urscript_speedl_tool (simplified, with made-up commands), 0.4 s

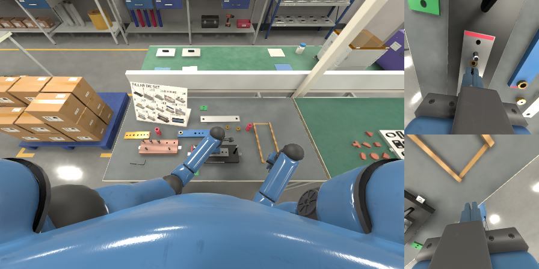R 383 750 221, 0 100 1, 82 1 -58, 5. L 77 795 336, 1 100 0, 0 0 100, 5. Base. Head 0 60. Camera 849, 0 87 50, 100 0 0

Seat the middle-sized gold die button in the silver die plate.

right: speedl(in_tool([0.000, 0.000, 0.000, 0.00, 0.00, 0.00]), a=5)
right: rq_move(235)
left: speedl(in_tool([-0.002, 0.003, -0.020, 0.00, 0.00, 0.00]), a=5)
left: rq_move(235)
set_base([0.000, 0.000, 0.000])
set_head([0.00, 0.00])
